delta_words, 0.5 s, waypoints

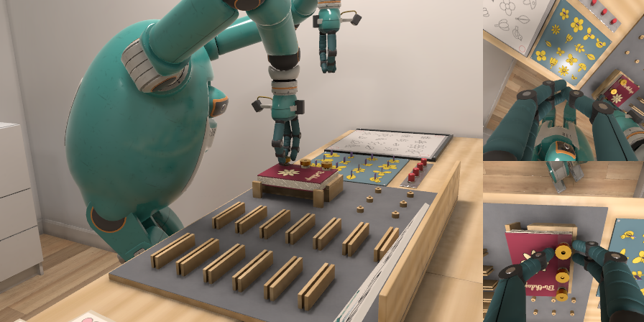R 92 287 1089, -1 100 -1, 44 1 90, 27, tips 0 -23 145, 12 21 146, -12 21 147. L 229 98 1280, 0 100 0, 1 0 -100, 0, tips 0 5 144, 12 -4 147, -12 -4 147. Base. Camera 375, -1 26 97, 100 5 0

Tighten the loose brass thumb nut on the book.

R right 1 tipaway 1 ccw 68 tipleft 1 open 1t500501500i500499500m500501500 L right 0t500499499i500503499m500503499
